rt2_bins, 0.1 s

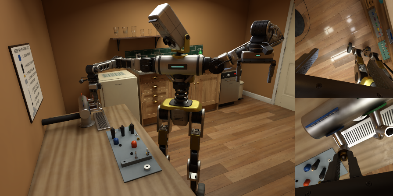R 228 -538 220, 0 0 -100, -90 -44 0, 18. L 330 374 423, 0 0 -100, 0 -100 0, 110. Base. Camera 1220 206 641, -88 -33 -34, -33 94 -5

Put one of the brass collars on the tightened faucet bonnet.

0 128 128 128 128 128 128 254 128 128 128 128 128 128 0 128 128 128
